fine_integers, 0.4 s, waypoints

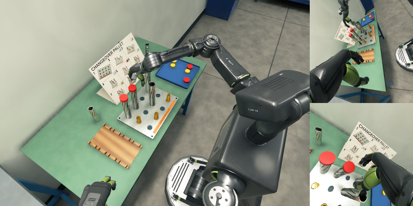R 595 -138 260, 0 -1 -100, 98 -19 0, 62, tips 15 8 124, 24 85 125, 6 85 125, -10 40 66, -21 39 59. L 353 389 336, 0 0 -100, -42 91 -1, 52, tips 15 -14 124, 24 -80 125, 6 -80 125, -10 -40 66, -22 -39 59. Base. Camera 194 352 977, 28 -48 -83, -86 -50 0
59471,-13794,25981,24175,19963,-113,6179,1496,818,12442,2368,8471,12543,642,8523,12517,-983,4020,6559,-2120,3892,5880,35270,38857,33554,-6751,30645,-72,5156,1501,-1355,12447,2361,-7992,12518,613,-8030,12505,-957,-4037,6626,-2162,-3925,5950,0,0,0

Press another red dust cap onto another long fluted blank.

52979,-27356,26093,27450,15274,-233,6227,1452,779,12443,2365,8482,12542,627,8562,12574,-986,4100,6537,-2118,3889,5957,35256,38728,33613,-6746,30632,-45,5198,1510,-1316,12371,2325,-8000,12468,670,-8061,12561,-958,-4038,6639,-2147,-3933,5946,0,-6,-1
